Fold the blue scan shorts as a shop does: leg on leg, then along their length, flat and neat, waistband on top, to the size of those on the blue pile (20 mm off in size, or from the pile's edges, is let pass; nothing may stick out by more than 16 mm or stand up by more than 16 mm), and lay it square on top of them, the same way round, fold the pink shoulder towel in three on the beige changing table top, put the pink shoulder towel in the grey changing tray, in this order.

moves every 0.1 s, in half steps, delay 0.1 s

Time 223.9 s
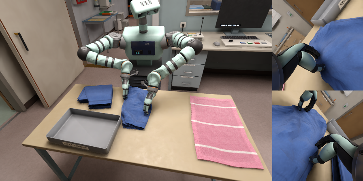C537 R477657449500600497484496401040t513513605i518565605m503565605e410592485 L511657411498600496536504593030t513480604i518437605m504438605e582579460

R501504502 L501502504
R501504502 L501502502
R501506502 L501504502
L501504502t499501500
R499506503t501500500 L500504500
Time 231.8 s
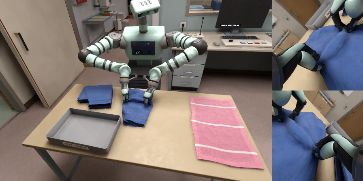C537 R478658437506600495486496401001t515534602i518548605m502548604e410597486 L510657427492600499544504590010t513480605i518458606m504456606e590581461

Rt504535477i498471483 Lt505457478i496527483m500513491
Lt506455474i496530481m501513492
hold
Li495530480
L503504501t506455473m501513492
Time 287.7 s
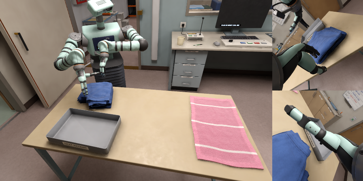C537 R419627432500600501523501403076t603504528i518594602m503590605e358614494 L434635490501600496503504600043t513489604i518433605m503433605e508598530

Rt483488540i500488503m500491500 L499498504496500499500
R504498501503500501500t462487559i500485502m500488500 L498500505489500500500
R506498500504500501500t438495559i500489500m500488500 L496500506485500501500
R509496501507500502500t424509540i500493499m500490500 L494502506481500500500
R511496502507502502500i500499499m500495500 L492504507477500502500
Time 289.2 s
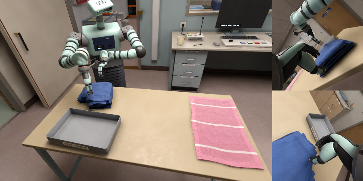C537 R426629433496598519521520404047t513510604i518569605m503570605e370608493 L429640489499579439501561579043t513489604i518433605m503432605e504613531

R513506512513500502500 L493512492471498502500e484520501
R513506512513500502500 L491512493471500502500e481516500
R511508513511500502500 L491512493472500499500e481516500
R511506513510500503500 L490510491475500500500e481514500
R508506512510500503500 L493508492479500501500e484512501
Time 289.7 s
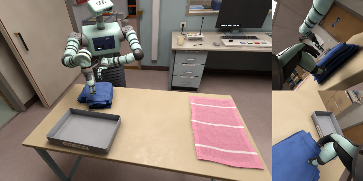C537 R429632436494595531520532407052t512507604i518571605m503572605e376606493 L426644486499559419501581559043t513489604i518433605m503432605e499619531

R506504511507500502500 L496506495483498500500e487510500
R505502509 L499504496489498500500
R503500508503500501500 L497502499494500500500
hold
hold
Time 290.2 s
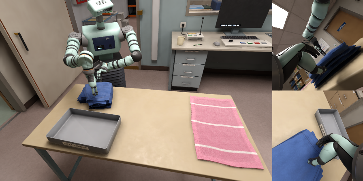C537 R431634438492593537519537409052t512507604i518571605m503572605e379606493 L425646484500547412500588547043t513489604i518433605m503432605e496622532

hold
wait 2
R501496504 L503496501
R503496503
hold
hold
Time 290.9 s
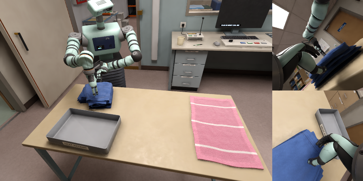C537 R431633438492593537519538409052t512507604i518571605m503572605e379605493 L425645484500547412500588547043t513489604i518433605m503432605e496622532

L501498502
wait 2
L501496497
L501496491
L500496487
L500496483
L501494478
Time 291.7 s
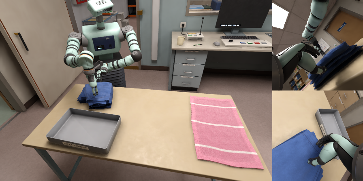C537 R431633438492593537519538409052t512507604i518571605m503572605e379605493 L425646481500547412500588547043t513489604i518433605m503432605e496621531

L503496478
L503496478e495480491
L502494480
L499496485
L499496492
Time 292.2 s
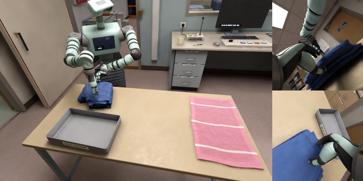C537 R431634438492593537519538409052t512507604i518571605m503572605e379606493 L426645475500547412500588547043t513489604i518433605m503432605e495617529

L501498497t500500501
L502498499
Lt500500501
hold
hold
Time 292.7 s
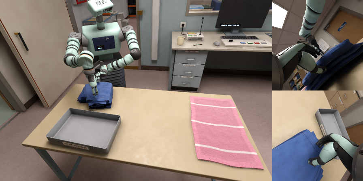C537 R431633438492593537519538409052t512507604i518571605m503572605e379605493 L426645473500547412500588547044t512489605i518433605m503432605e494616529

L501498502t500496500i500505500m500505500
L501500502
Lt500495499i500505500m500505500
L500500500t500495500i500505500m500505500
L500500500t500495500i500505500m500505500
L501500502t500496500i500505500m500505500
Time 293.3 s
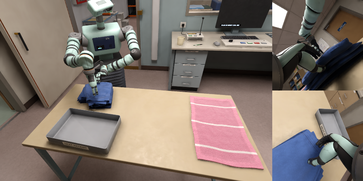C537 R431633438492593537519538409052t512507604i518571605m503572605e379605493 L426646473500547412500588547032t513484605i518440605m503439605e494616529

L501500502t500495500i500505500m500505500
L500500500t500495500i500506500m500505500
L500500500t500495500i500506500m500505500
L500500500t500494500i500506500m500505500e501506504
L501500502t500494500i500506500m500505500e504512505
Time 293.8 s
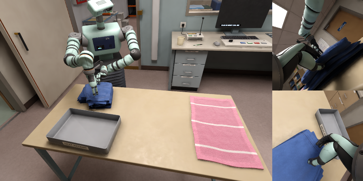C537 R431633438492593537519538409052t512507604i518571605m503572605e379605493 L426647473500547412500588547018t513477605i518448606m503446605e494617529

L501500502t500494500i500506500m500505500e504512505
L500502500t500494500i500506500m500505500
Lt500493499i500507499m500506499
L501500502t500492499i500508498m500506499
L501500502t500496499i500509498m500506500
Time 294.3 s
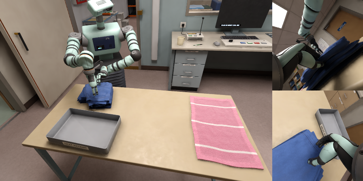C537 R431633438492593537519538409052t512507604i518571605m503572605e379605493 L426648473500547412500588547007t512472605i518453606m503453606e494619530

L500500500i500504499m500506500
L500500500m500507499
Lt501487496i499508497m500505497
Lt503470488i497519492m501509494
Lt506457476i496528484m502514490
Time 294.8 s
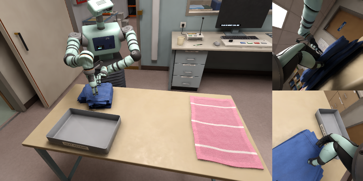C537 R431633438492593537519538409052t512507604i518571605m503572605e379605493 L426648472500547412500588547004t512473605i519456606m503456606e494620530

L501498502t507455471i495531481m502516490
Lt507455471m502517490
hold
Li496531480
Lt507455470m502518489
L501496502
L501492504i496532480
L499490504
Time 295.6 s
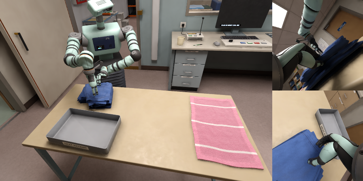C537 R431633438492593537519538409052t512507604i518571605m503572605e379605493 L426648472500547412500588547002t512471605i518456606m503456606e494620530

L498492507t507455471
L500494511
L500494513
L498496513
L498496513
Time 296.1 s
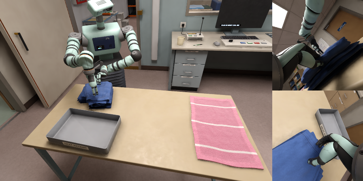C537 R431634437492593537519538409052t512507604i518571605m503572605e379605493 L426647474500547412500588547002t512471605i518456606m503456607e495620531

L498496513
L500496511
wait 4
L499496504
hold
hold
R499498504 L501498504
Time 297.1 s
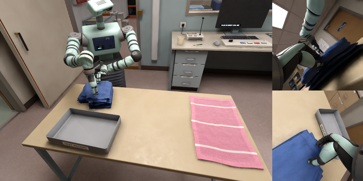C537 R431634437492593537519538409052t512507604i518571605m503572605e379605493 L425647476500547412500588547002t512470605i518456606m503456607e495621531

R500502506
R499510509 L500496506
R499514509499502498500
R499516509 L500496506
R499514509 L500496506500502500500
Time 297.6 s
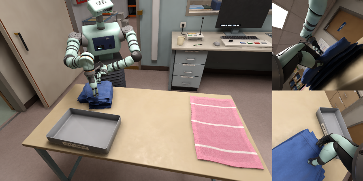C537 R431637438493593537519537409052t512507604i518571605m503572605e378608493 L425647477500547412500588547002t512470605i518456606m503456607e495622532

R501510508 L500496506
R500504506
R500500506
hold
hold
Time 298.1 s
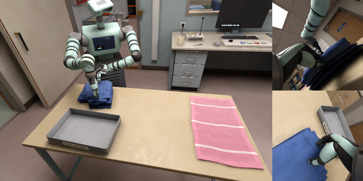C537 R431639439493593537519537409052t512507604i518571605m503572605e377610494 L425647477499547412500588547002t512470605i518456606m503456607e496622532

hold
R499498503
R499500503
R499502504
R499506504
R499512504
R501514504
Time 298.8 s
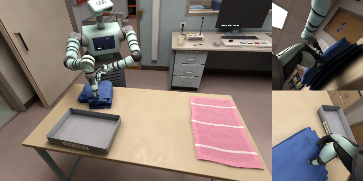C537 R431641439493593537519537409052t512507604i518571605m503572605e377611494 L425647477499547412500588547002t512470605i518456606m503456607e496622532

R501516504
R499516504501498502500
R499512504
R499510504i500501500
R499506504
